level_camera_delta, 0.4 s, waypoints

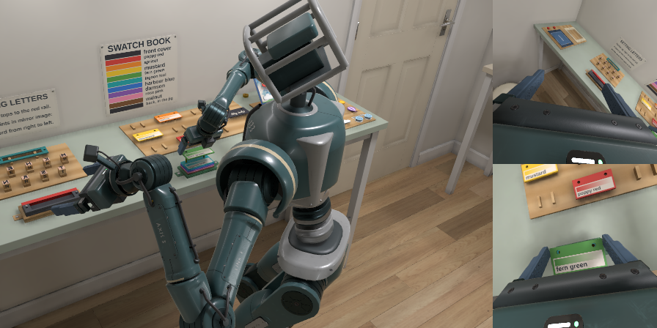R -111 855 1404, -30 83 46, 83 0 56, 99. L -310 619 822, -82 48 32, 27 -17 95, 110. Base. Camera 934, 4 54 84, 100 -7 0

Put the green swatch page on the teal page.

R500503501500500500487 L500500500 B500500500
